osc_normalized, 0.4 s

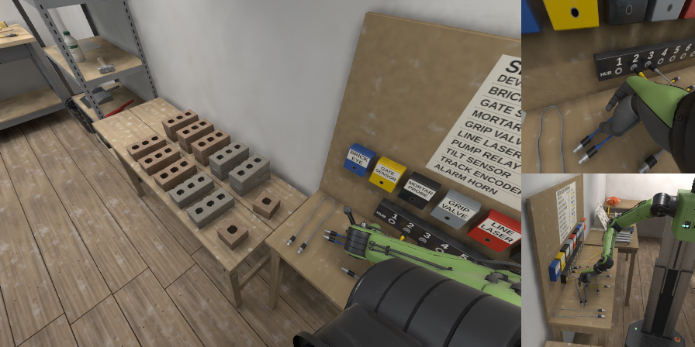R 287 -547 910, 51 -15 -85, -42 -90 -9, 15, tips 15 26 124, 15 68 125, 6 44 74, -10 40 66. Base. Head -34 46. Camera 116 -46 1624, 58 -39 -72, -56 -83 0

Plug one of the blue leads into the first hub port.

[0.092, -0.028, -0.129, 0.066, -0.012, 0.434, 0.70, 0.000, 0.000, 0.000, 0.000, 0.000, 0.000, 0.000, 0.000, 0.000, 0.000, 0.000, 0.000, 0.000, 0.000, 0.000, 0.000, 0.000]
